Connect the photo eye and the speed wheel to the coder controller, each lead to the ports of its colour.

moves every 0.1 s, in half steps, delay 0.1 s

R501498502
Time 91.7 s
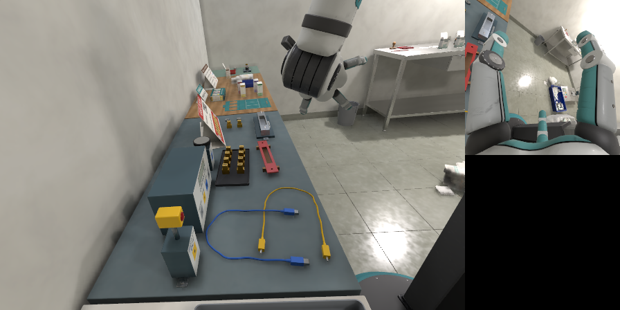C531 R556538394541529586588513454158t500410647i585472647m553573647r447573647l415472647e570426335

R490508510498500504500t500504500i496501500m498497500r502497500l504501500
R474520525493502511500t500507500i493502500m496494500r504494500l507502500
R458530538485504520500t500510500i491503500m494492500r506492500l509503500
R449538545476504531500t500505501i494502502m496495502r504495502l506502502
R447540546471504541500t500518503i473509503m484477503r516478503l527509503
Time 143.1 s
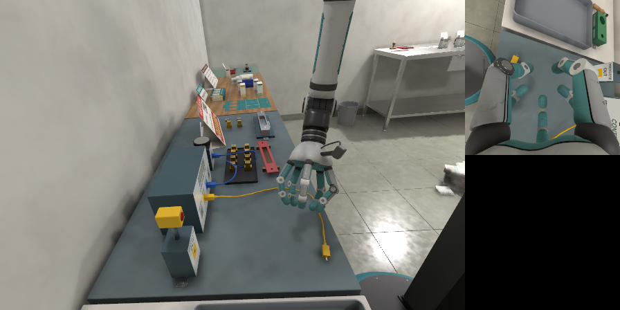C531 R539600347477573436417520552059t500462647i536488646m522531646r478531646l464488647e567454377

R556528458500480497500
R544534463499490498500
R526534472
R512524483
R505510493
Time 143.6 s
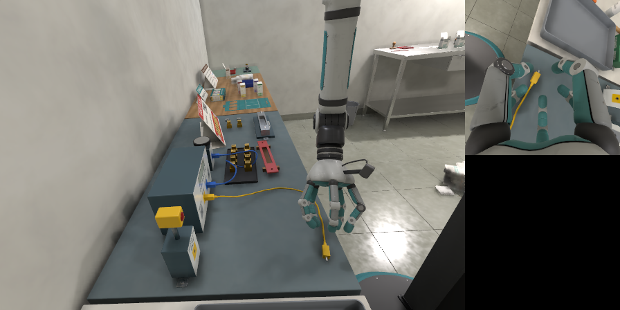C531 R548608338484573433413521544059t500462647i536488646m522531646r478531646l464488647e563461377

hold
hold
R499514496t500502500i499500500m499499500r500499500l502501500
R497532492t500506500i495501500m497496500r502496500l505502500
R495542491502502499500t500509500i492502500m495493500r504494500l508503500
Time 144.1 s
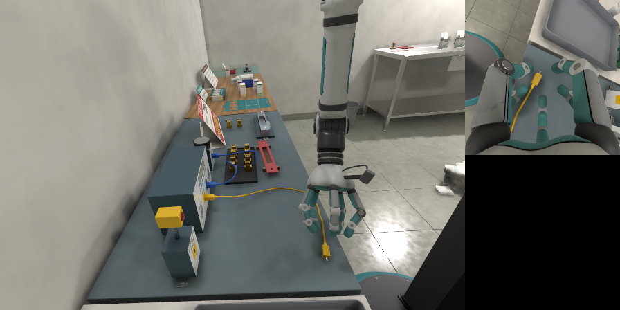C531 R548612337484573433413521544056t500464647i535489646m521529646r479529646l466489647e561464377

R495542491t500506500i490503500m495492500r506492500l505502500
R499534493t500506500i495502500m497496500r502497500l505502500
R499524496i496502500m498497500r503497500l504501500
R502512499t500503499i497501499m498497499r502497499l505501499
Rt500504498i495502498m497495498r503496498l506502498
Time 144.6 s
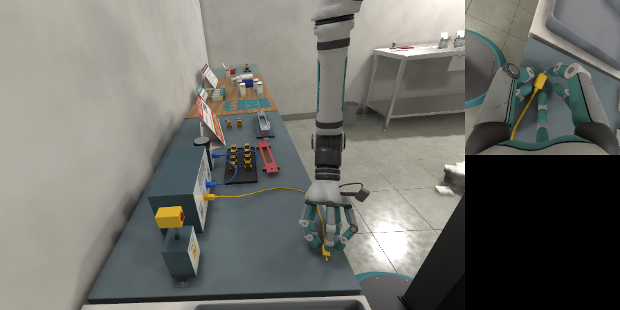C531 R547620336484574434413521545038t500473647i526492646m516522646r484522646l475491646e559472376

Rt500500499i499500500m500499500r500499501l500501500
Rt500499501l499500501
R502500499t500499501m500501501r499501501l500500501
R502504503t500504501i497501501m498498501r501498501l504501501
R503508508t500508500i493502500m495494500r503495500l507502500
R503506508t500510500i490503500m494492500r504493501l509503500
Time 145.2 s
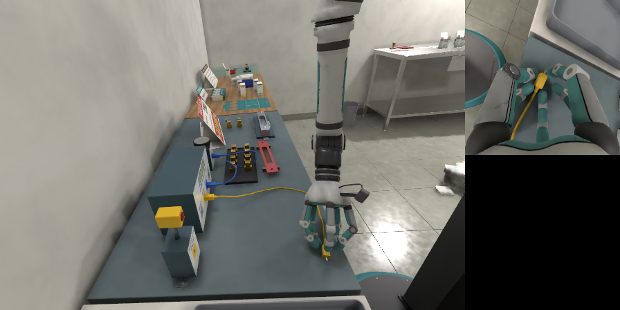C531 R547621337484574434413521545032t500476647i523492647m514520647r488520646l479492647e559473377

R502504503t500506500i489504500m493491500r504492501l504503500
Rt500505500i495502500m497496500r501496501l504502500
R503502498i497501499m498498499r499499500
Rt500504498i495502497m497496497r502495497l505503498
R502498499t500504498m497496497l505503497
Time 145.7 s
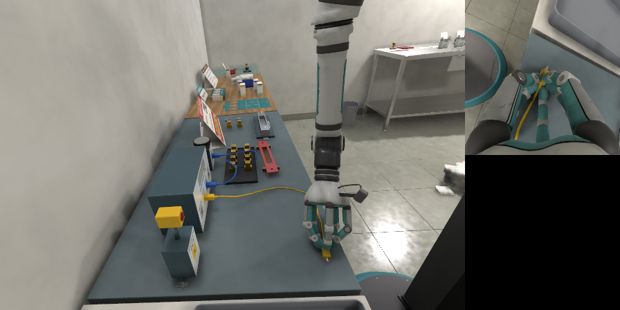C531 R547622337484574434413521545013t500486647i513496646m508511646r493513646l487494647e559474377

R502496499i496501498
R502492499l504503498
R500478500
R500464500501498502500
R496454498505496496500
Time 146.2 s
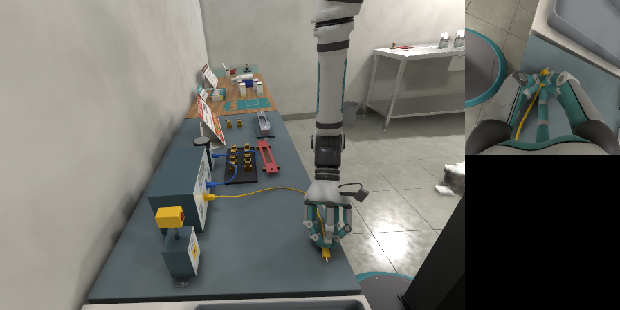C531 R547619337484574434413521545010t500488646i511497645m507510645r493513646l488494646e560470377

R490450497508492491500m498497499
R486456495515488483500
R486464495521486478500
R485468494526486477500
R483472495530488479500
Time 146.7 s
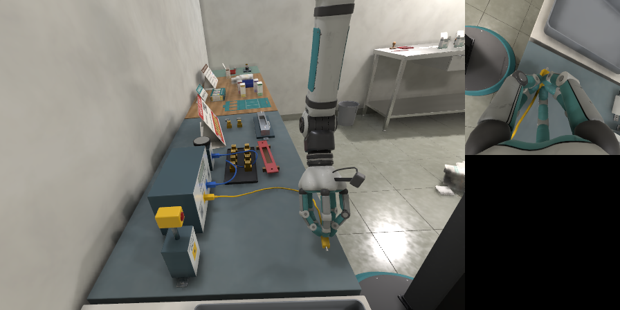C531 R544608337500583444412527540010t500488646i511496645m507510646r493513646l488494646e558454363

R481474495532492483500
R479476493534496488500
R479478493535502493500
R477480493536506497500
R472482494534512504500
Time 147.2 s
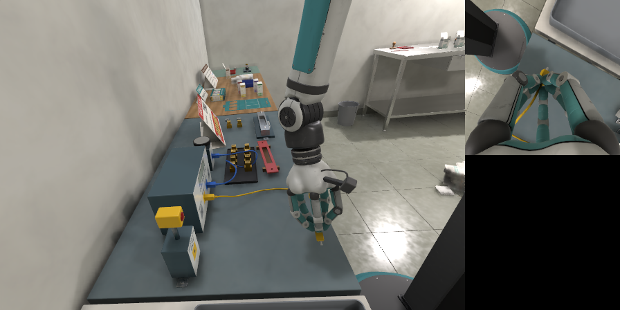C531 R538602336513595473414524545010t500488646i510496645m507510646r493513646l488494646e557443345

R472484494531518511500
R472486494525524516500
R469488493519528518500
R471492495513530520500
R472494497509530521500
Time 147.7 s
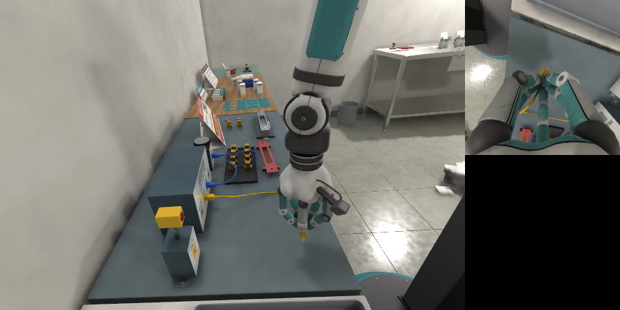C531 R529599335498600495424501565010t500488646i510496645m507510646r493513646l488494646e559438335

R473496498506530521500
R473498498504530522500
R473500495503530523500
R473502495500530523500
R472502497496530524500
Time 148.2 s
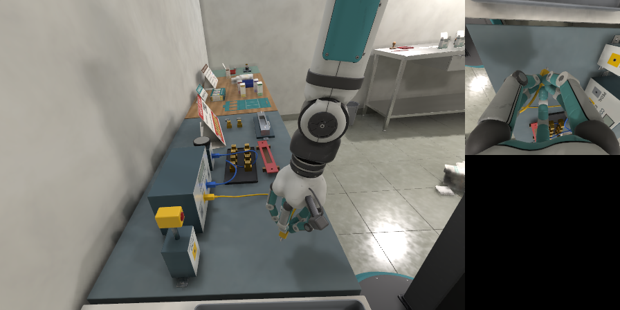C531 R521599334477597504447485583010t500488646i510496645m507510646r493513646l488494646e559439331

R472504497496530524500
R473504498493530523500
R473506498491530525500
R473506498489528524500
R473508498487526523500
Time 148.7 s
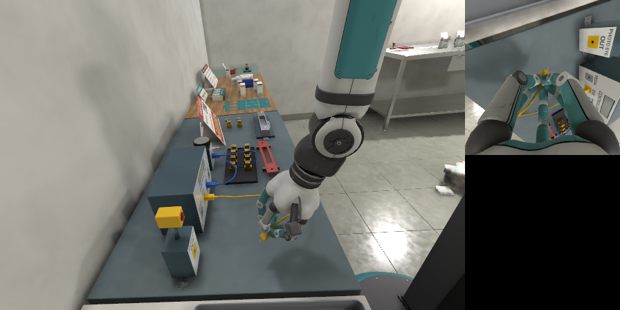C531 R512600333458591507476482595010t500488646i510496645m507510646r493513646l488494646e555443329

R473508498484526522500
R473510498483526521500
R472510499482524522500
R472512499479524522500
R472514499478524520500
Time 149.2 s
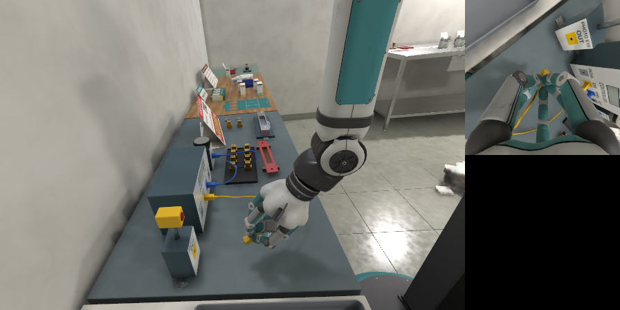C531 R503603332442581505503495600010t500488646i510496645m507510646r493513646l488494646e551452329

R470516498476522521500
R469518499476520521500
R466520502476518519500
R457524501482512516500
R452526500491506515500
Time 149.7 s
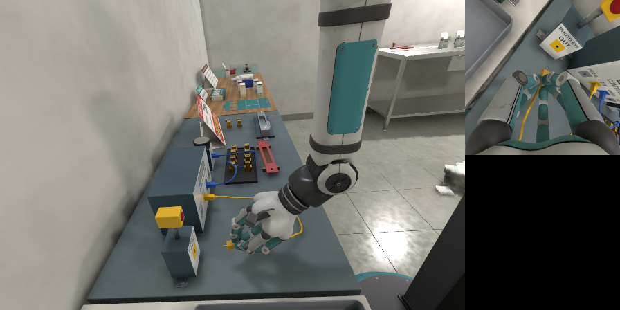C531 R494608331429570501521519596010t500488646i510496645m507510646r493513646l488494646e546464331

R457520501496502511500
R467510500498500507500
R483502501
R496498501501500502500
R501498502
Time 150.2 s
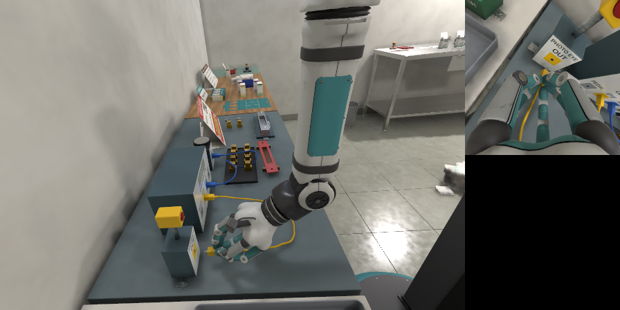C531 R484612331424565500521524595010t500488646i510496645m507510646r493513646l488494646e545470331

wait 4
R502498503
hold
hold
hold
R493496501
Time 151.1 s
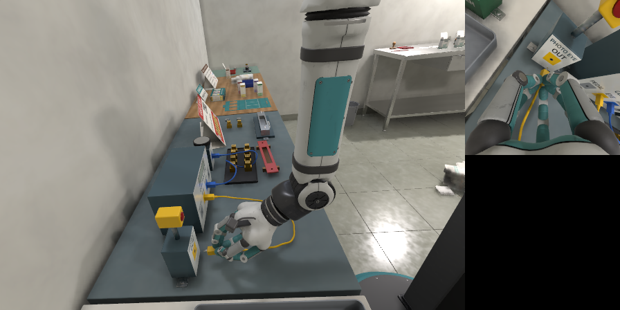C531 R484612332424565501521523595010t500488646i510496645m507510646r493513646l488494646e545470331

R487496500499502498500
R484496500499504498500
R484496500
R486496501500502500500
R488498501
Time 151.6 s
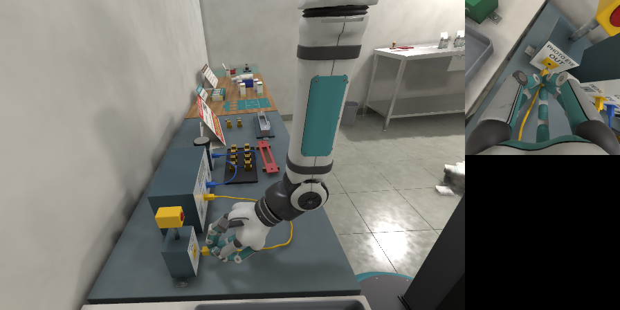C531 R480611331425566502523524595010t500488646i510496645m507510646r493513646l488494646e545470330

R488498501
R488496501
R491496502
hold
hold
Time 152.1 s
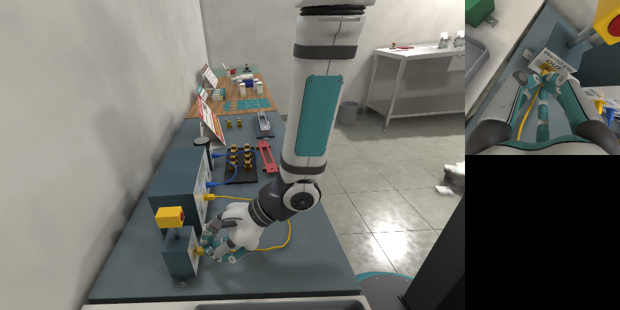C531 R478611331425566502523523594010t500488646i510496645m507510646r493513646l487495646e545470330

R501498502500500500500
hold
hold
hold
hold
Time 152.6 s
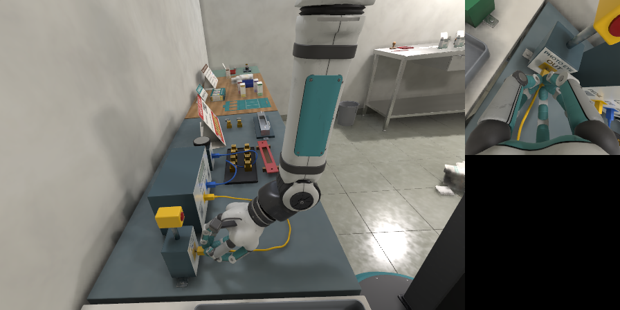C531 R478611331425566502523523594010t500488646i510496645m507510646r493513646l487494646e545470330

R501498502
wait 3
Rt500501500i499500500m499499499r501496499l503502498
R498496501t500499500i501500501m501501500r500498500l501502499
R487490500t500498501i503499501m501502501r499499500l499501500
R476486501
R468484502r500498500l501501500
R466486502r502496499l504501499
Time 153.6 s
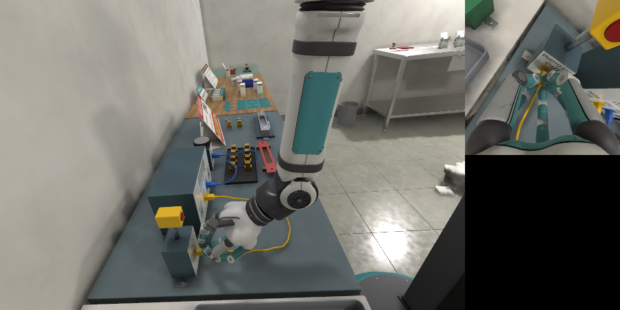C531 R476610331426567502524523594015t500486647i513496646m508511647r488515648l482495648e545468330

R467490500r504495498l507501498
R461490502r506494497l509501497
R461492502501500507500r508492496l511500496
Rr510491495l513500495
Rr512490494l516500494
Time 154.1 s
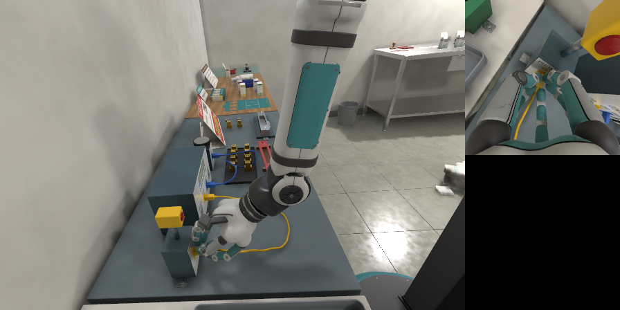C531 R475609331427569502524522594018t500485647i513495646m508511647r485516650l478496650e546467330

Rr513489493l517499493
R470498501t500498500i502499500m502502500r513491493l516499493
R493502501t500495499i505498500m504505500r511493492l513497492
R517504502t500492499i508497500m506507500r509497492l509496492
R534492501t500490500i510497500m506509500r504501493l503495493
R547476501499500506500t500489500i511497500m507509500r495508498l491496498
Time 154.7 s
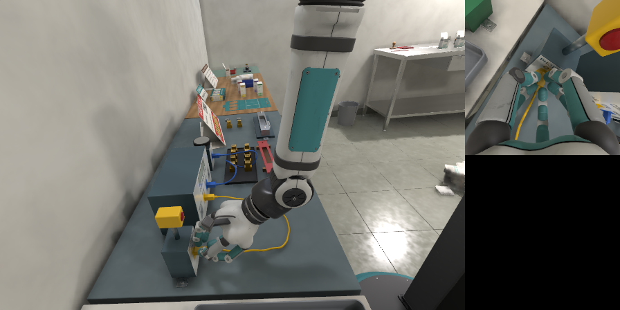C531 R477610331426567502524523594021t500479646i519493646m512517646r494512643l488493642e545467330

R557460501501498507500t500489500i512497500m507510500r488514504l482497504
R565450502499498508500t500489500i512496500m507510500r486514505l480498505
R568442503500498510500t500489500i512496501m507510500r488513504l482497504
R567438501500498510500t500490500i510497501m506508500r491510502l487497502
R561442500499498508500l492498501
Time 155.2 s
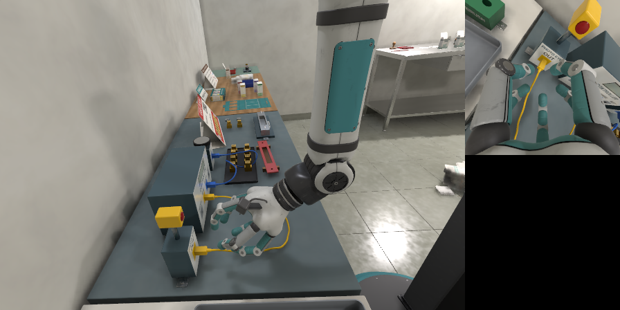C531 R493597332421561501520524595060t500461646i536488646m522531646r479530646l465488646e549455331

R551448500501498507500
R541458501501498504500
R531468501500498503500
R517482502500500503500
hold
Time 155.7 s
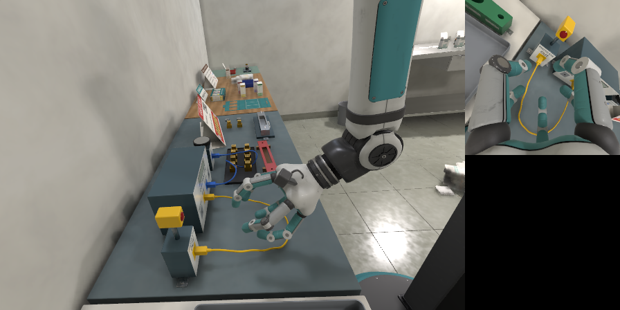C531 R504585331418558500518525595069t500457646i540487647m525534646r475534647l460487647e553447332

hold
hold
hold
hold
hold
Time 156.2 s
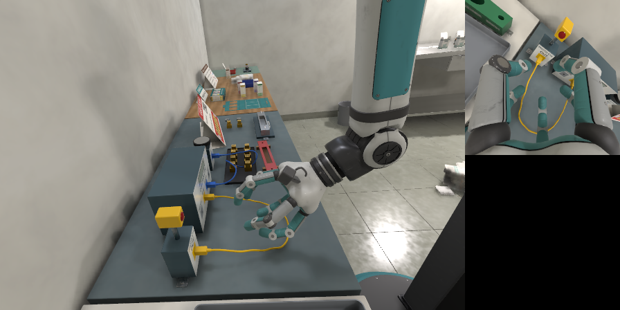C531 R504585331418557500518525595069t500457646i540487647m525534646r475534647l459487647e553448332

hold
hold
hold
hold
hold
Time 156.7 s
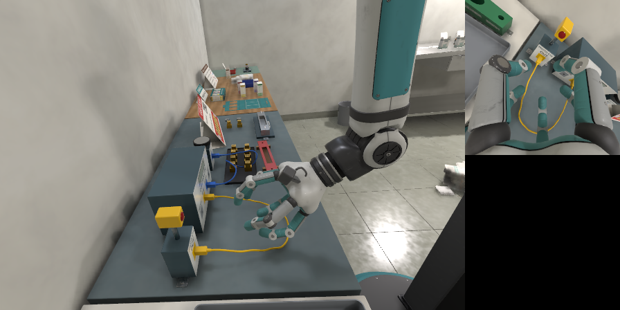C531 R504585331418557500518525595069t500457646i540487647m525534646r475534647l459487647e553448332

done
